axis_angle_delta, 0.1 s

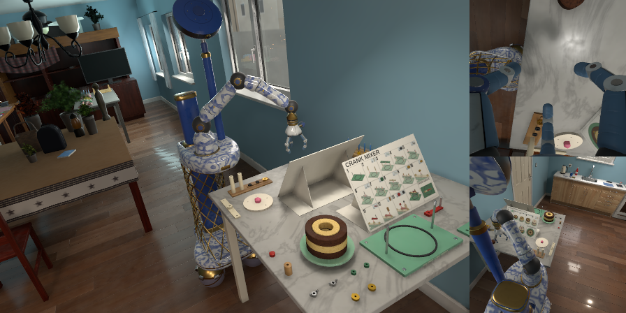R 345 442 118, 0 0 -100, 97 -25 0, 83, tips 0 -50 147, 43 25 147, -43 25 146. Base. Camera 1738 -500 876, -85 34 -41, 43 89 -16

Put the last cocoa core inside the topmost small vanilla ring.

position: 0.4 5.2 -1.4; rotation: 0.99 0.01 -0.16 0.6; gripper: 8.4; thumb: 0.0 0.0 0.0; index: 0.0 0.0 0.0; middle: 0.0 0.0 0.0
base: 0.0 0.0 0.0
